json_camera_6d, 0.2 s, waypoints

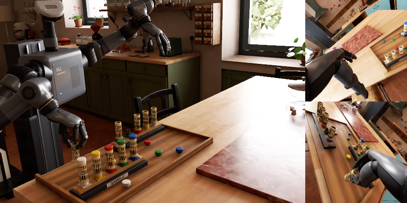R -264 143 1054, 5 95 31, 99 0 -13, 19, tips 17 29 123, 25 65 125, 6 63 124, -13 40 60. L 6 -234 1458, 5 95 30, -80 -14 58, 96, tips 17 13 122, 29 -106 123, 6 -107 125, -18 -107 121. Camera 549, -4 -95 -30
{"right": {"position": [-0.264, 0.143, 1.054], "rotation": [0.125, -0.308, 0.943, 0.991, -0.005, -0.133], "gripper": 0.019, "thumb": [0.017, 0.029, 0.123], "index": [0.025, 0.065, 0.125], "middle": [0.006, 0.063, 0.124], "ring": [-0.013, 0.040, 0.060]}, "left": {"position": [0.006, -0.234, 1.458], "rotation": [-0.594, 0.268, -0.758, -0.803, -0.144, 0.578], "gripper": 0.096, "thumb": [0.017, 0.013, 0.122], "index": [0.029, -0.106, 0.123], "middle": [0.006, -0.107, 0.125], "ring": [-0.018, -0.107, 0.121]}}

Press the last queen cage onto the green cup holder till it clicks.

{"right": {"position": [-0.239, 0.105, 1.075], "rotation": [0.121, -0.315, 0.941, 0.991, -0.008, -0.130], "gripper": 0.004, "thumb": [0.018, 0.035, 0.122], "index": [0.025, 0.063, 0.124], "middle": [0.006, 0.060, 0.123], "ring": [-0.013, 0.041, 0.059]}, "left": {"position": [0.006, -0.234, 1.458], "rotation": [-0.594, 0.268, -0.758, -0.803, -0.144, 0.578], "gripper": 0.096, "thumb": [0.017, 0.013, 0.122], "index": [0.029, -0.106, 0.123], "middle": [0.006, -0.107, 0.125], "ring": [-0.018, -0.107, 0.121]}}
